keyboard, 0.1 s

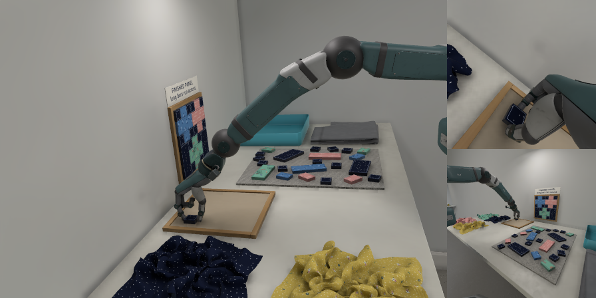R -144 495 960, -3 99 -10, -95 0 31, 19, tips 15 23 124, 15 69 125, 6 43 72. Base. Camera 518, -3 30 95, 99 10 0

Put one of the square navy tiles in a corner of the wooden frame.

> x15
